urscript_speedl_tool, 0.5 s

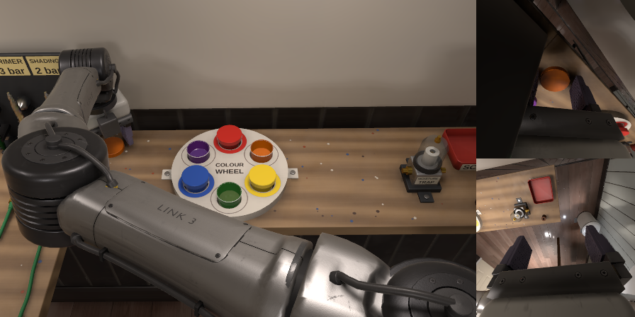R 495 327 545, 0 100 0, 100 0 4, 94. L -259 618 596, 0 100 0, 84 0 55, 56. Base. Camera 637, -1 75 66, 100 1 0

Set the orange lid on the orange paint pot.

speedl(in_tool([0.000, 0.000, 0.000, 0.00, 0.00, 0.00]), a=5) # right
rq_move(0) # right
speedl(in_tool([0.000, -0.001, 0.004, 0.00, 0.00, 0.00]), a=5) # left
rq_move(129) # left
set_base([0.000, 0.000, 0.000])
